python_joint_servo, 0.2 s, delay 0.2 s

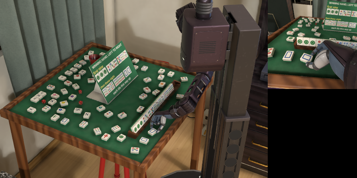R joints -28 15 -50 103 115 63 -42, 225 -24 29, 45 36 -82, 63 -78 0, 14, tips 13 19 104, 13 55 105, 6 37 60, -8 34 53, -17 33 48. Torso joints 772. Base. Camera 476 1558 1367, -8 -82 -57, -100 10 0
arm.servo_j([-0.494, 0.259, -0.875, 1.792, 2.004, 1.098, -0.737])
arm.gripper.move(0.014)
arm.move_thumb(0.013, 0.019, 0.104)
arm.move_index(0.013, 0.055, 0.105)
arm.move_middle(0.006, 0.037, 0.060)
arm.move_ring(-0.008, 0.034, 0.053)
arm.move_little(-0.017, 0.033, 0.048)
torso.move(0.772)
base.move(0.000, 0.000, 0.000)

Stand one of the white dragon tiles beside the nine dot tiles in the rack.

arm.servo_j([-0.587, 0.459, -0.895, 2.082, 2.018, 1.153, -1.011])
arm.gripper.move(0.000)
arm.move_thumb(0.015, 0.038, 0.099)
arm.move_index(0.015, 0.037, 0.099)
arm.move_middle(0.006, 0.037, 0.056)
arm.move_ring(-0.008, 0.034, 0.050)
arm.move_little(-0.017, 0.033, 0.046)
